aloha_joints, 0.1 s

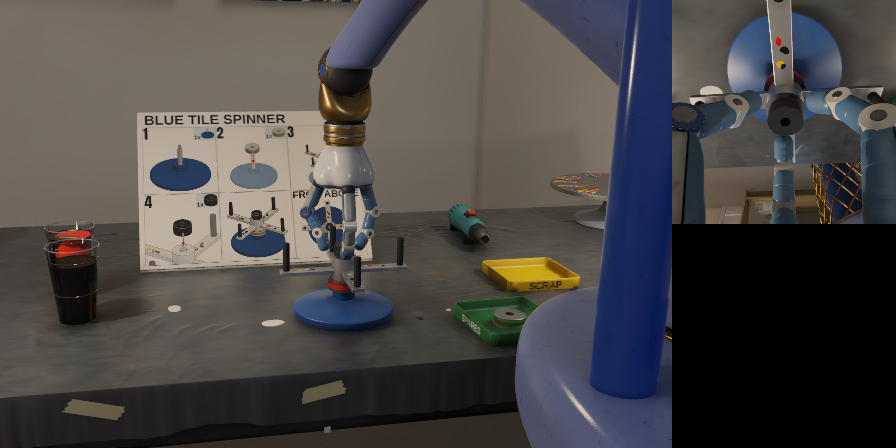R joints -68 45 -34 88 28 55 138, 427 374 108, 1 0 -100, -37 -93 0, 42, tips 0 -29 146, 25 14 146, -26 15 146. Torso joints 498. Base. Camera -597 384 395, 97 0 -24, 0 -100 1
[-1.190, 0.786, -0.589, 1.535, 0.487, 0.962, 2.406, 0.30, 0.000, -0.029, 0.146, 0.025, 0.014, 0.146, -0.026, 0.015, 0.146, 0.498, 0.000, 0.000, 0.000]

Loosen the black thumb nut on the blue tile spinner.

[-1.190, 0.782, -0.587, 1.539, 0.484, 0.961, 2.398, 0.26, 0.000, -0.025, 0.146, 0.021, 0.012, 0.146, -0.022, 0.013, 0.146, 0.498, 0.000, 0.000, 0.000]
